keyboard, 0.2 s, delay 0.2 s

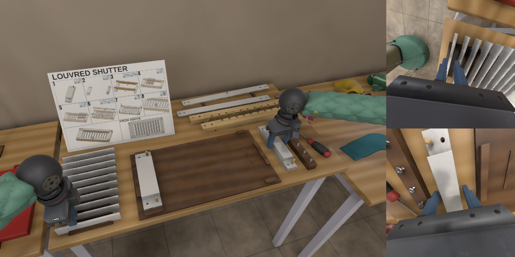R 332 709 643, 0 100 0, -96 0 -28, 56. L -334 659 315, 0 100 0, -28 0 96, 16. Base. Camera 736, 0 70 72, 100 -1 0

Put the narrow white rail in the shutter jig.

R> x40
